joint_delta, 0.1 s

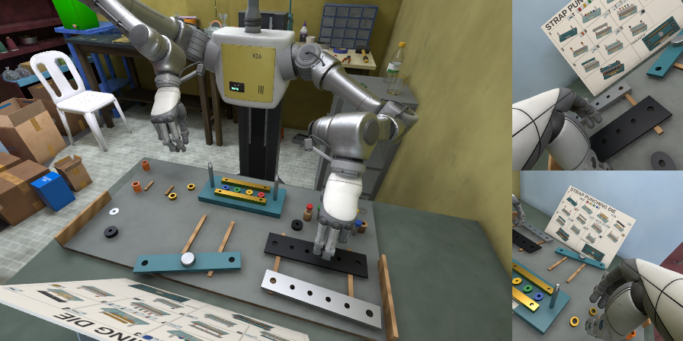R joints 119 56 -107 110 -103 46 -93, 591 -44 153, 2 20 -98, 99 10 5, 23, tips 15 31 134, 25 70 135, 7 70 135, -11 43 71. L joints 50 61 -37 101 54 -77 43, 728 360 72, -1 0 -100, -100 0 1, 64, tips 12 -10 134, 25 -91 136, 7 -91 135, -11 -44 71. Torso joints 619. Base. Camera 1085 298 517, -75 -20 -63, -27 96 2

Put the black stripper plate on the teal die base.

R493603479547519450430501t500499500i500501500m500500500r500500500 L500471483467471524498501t500501500i500500500m500500500r499501500 B500500500
